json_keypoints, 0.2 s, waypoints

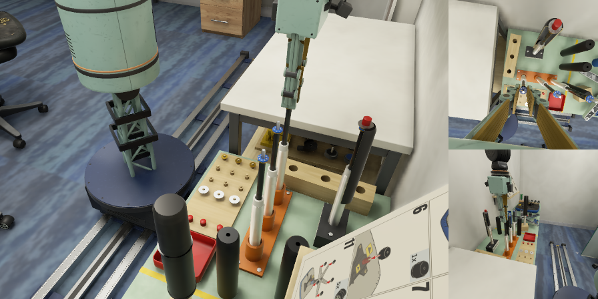R 250 -665 371, 0 0 -100, -78 -63 0, 21. Base. Camera -213 -1197 799, 36 67 -65, 88 -48 0
{"arm": {"points": [250.4, -665.8, 491.1, 266.2, -652.6, 371.2, 234.5, -678.1, 371.1]}, "base": [0.0, 0.0, 0.000]}

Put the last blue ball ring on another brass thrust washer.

{"arm": {"points": [250.4, -665.3, 484.1, 263.3, -654.9, 364.1, 237.5, -675.7, 364.1]}, "base": [0.1, 0.1, 0.000]}
